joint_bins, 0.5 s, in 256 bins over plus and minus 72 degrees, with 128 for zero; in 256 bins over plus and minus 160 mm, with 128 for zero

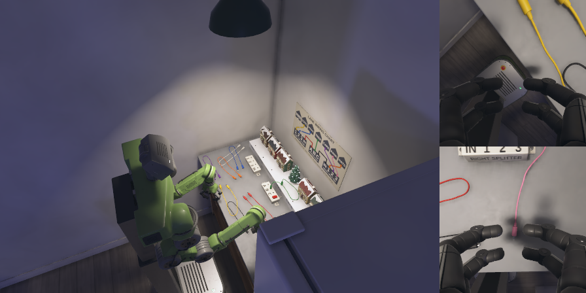R joints 0 -37 86 71 129 135 -140, 472 -198 113, 24 0 -97, 0 -100 0, 25, tips 18 -20 131, 18 21 130, -18 20 130, -18 -20 131. L joints -2 -59 72 101 116 153 -101, 301 189 51, 0 0 -100, 77 -64 0, 25, tips 19 21 131, 18 -21 131, -18 -21 131, -18 21 131. Torso joints 686. Base. Camera 81 -814 1532, 20 67 -71, 93 -35 -7

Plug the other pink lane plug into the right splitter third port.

129 161 123 86 119 141 126 29 128 129 128 128 126 128 128 127 128 128 129 128 128 128 128 129 128 128 128 51 128 128 128 128 128 128 128 128 128 128 128 128 128 128 128 128
